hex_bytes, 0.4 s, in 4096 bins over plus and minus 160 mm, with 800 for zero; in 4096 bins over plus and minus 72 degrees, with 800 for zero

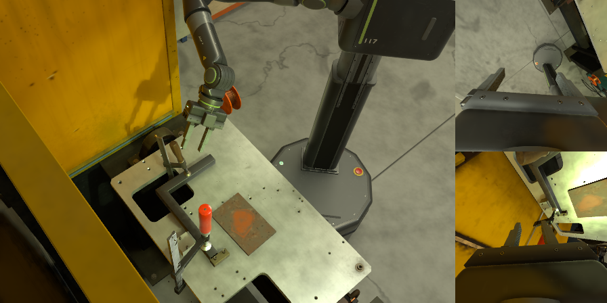R -57 1152 735, -34 73 -59, 88 47 8, 42. L 792 859 751, 0 100 0, -99 0 11, 110. Camera 1421, 3 85 53, 100 -4 0

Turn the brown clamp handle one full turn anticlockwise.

95F7318447F89DEC909E3800800800800800800000
